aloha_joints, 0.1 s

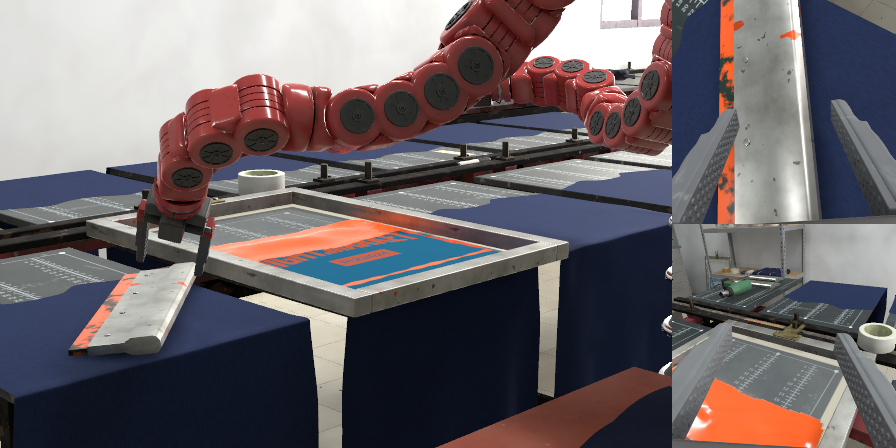R joints 30 4 -6 25 62 -23 124, 692 -161 282, 85 52 -7, 51 -85 -14, 80. L joints 50 14 11 13 58 -31 73, 519 541 94, 61 -29 -74, -65 -71 -26, 72. Torso joints 795. Camera -764 1411 464, 72 -67 -20, -68 -73 0
[0.874, 0.248, 0.186, 0.227, 1.014, -0.545, 1.269, 0.90, 0.529, 0.067, -0.113, 0.442, 1.080, -0.398, 2.172, 1.00, 0.795]

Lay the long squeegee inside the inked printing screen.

[0.872, 0.249, 0.185, 0.225, 1.012, -0.544, 1.266, 0.90, 0.529, 0.067, -0.113, 0.442, 1.080, -0.398, 2.171, 1.00, 0.795]
